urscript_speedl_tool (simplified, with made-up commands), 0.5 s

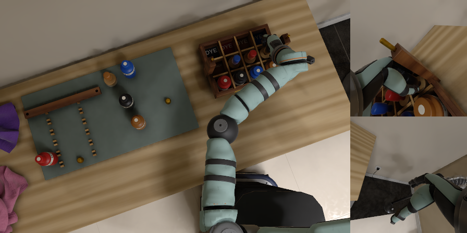R 763 926 93, 0 100 0, 31 0 95, 81, tips 13 -10 103, 18 89 104, 3 90 105. L 332 1101 373, 1 100 3, 31 2 -95, 32, tips 13 -17 104, 18 -61 105, 3 -62 105. Base. Camera 1978, 0 99 12, 100 0 0

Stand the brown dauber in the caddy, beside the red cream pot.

right: speedl(in_tool([0.000, 0.000, 0.000, 0.00, 0.00, 0.00]), a=5)
right: rq_move(0)
right: set_thumb([0.000, 0.000, 0.000])
right: set_index([0.000, 0.000, 0.000])
right: set_middle([0.000, 0.000, 0.000])
left: speedl(in_tool([0.001, -0.002, -0.031, 0.00, 0.00, 0.00]), a=5)
left: rq_move(142)
left: set_thumb([0.000, 0.000, 0.000])
left: set_index([-0.002, -0.002, 0.000])
left: set_middle([0.000, 0.000, 0.000])
set_base([0.000, 0.000, 0.000])
